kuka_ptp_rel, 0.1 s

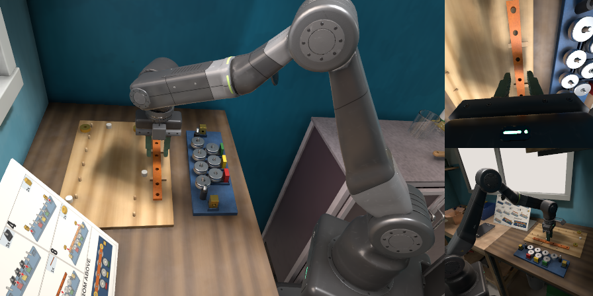R joints -4 47 70 0 63 -117, 645 -20 919, 0 0 -100, -85 -52 0, 33. Torso joints 443. Base. Camera 335 555 1509, 18 -75 -64, -92 -36 17

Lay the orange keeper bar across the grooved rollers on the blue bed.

PTP_REL {A1 0.02, A2 0.28, A3 0.20, A4 0.00, A5 -0.47, A6 -0.01}
